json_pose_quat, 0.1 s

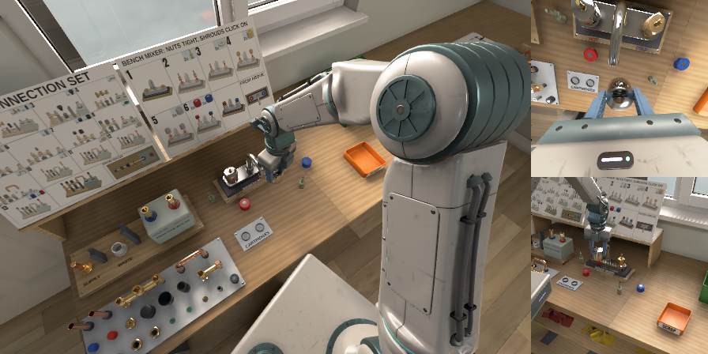R 298 436 182, -1 1 -100, 100 -1 -1, 47. Base. Head 41 58. Camera -25 196 797, 40 35 -85, 66 -75 0
{"arm": {"position": [0.298, 0.436, 0.182], "rotation": [0.005, -0.711, -0.703, 0.000], "gripper": 0.047}, "base": [0.000, 0.000, 0.000], "head": [0.718, 1.012]}

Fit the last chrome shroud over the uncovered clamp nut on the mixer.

{"arm": {"position": [0.328, 0.474, 0.208], "rotation": [0.004, -0.730, -0.683, -0.001], "gripper": 0.038}, "head": [0.716, 1.011]}
